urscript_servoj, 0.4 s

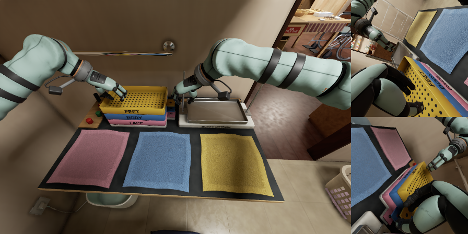R joints 104 51 -72 93 117 -62 -14, 580 -4 160, 26 -1 -96, 0 100 -1, 24, tips 13 22 104, 18 57 106, 4 58 105. L joints 71 71 -33 92 134 -90 -34, 587 247 162, 27 1 -96, 0 100 1, 24, tips 13 -21 104, 17 -58 105, 3 -58 106. Torso joints 130. Base. Head 3 32. Camera 232 6 471, 66 5 -75, 5 -100 -1
servoj([1.8176, 0.8836, -1.2526, 1.6261, 2.0465, -1.0864, -0.2422]) # right
rq_move(180) # right
set_thumb([0.013, 0.022, 0.104]) # right
set_index([0.018, 0.057, 0.106]) # right
set_middle([0.004, 0.058, 0.105]) # right
servoj([1.2384, 1.2338, -0.5729, 1.6067, 2.3305, -1.5792, -0.5880]) # left
rq_move(178) # left
set_thumb([0.013, -0.021, 0.104]) # left
set_index([0.017, -0.058, 0.105]) # left
set_middle([0.003, -0.058, 0.106]) # left
set_torso([0.130])
set_base([0.000, 0.000, 0.0000])
set_head([0.0537, 0.5586])

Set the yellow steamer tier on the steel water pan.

servoj([1.8603, 0.6530, -1.2638, 1.3910, 2.0180, -1.0955, -0.2438]) # right
rq_move(179) # right
set_thumb([0.013, 0.021, 0.104]) # right
servoj([1.1956, 1.2741, -0.5342, 1.4141, 2.4505, -1.6949, -0.7599]) # left
set_middle([0.003, -0.058, 0.105]) # left
set_base([0.000, 0.000, 0.0004])
set_head([0.0545, 0.5566])
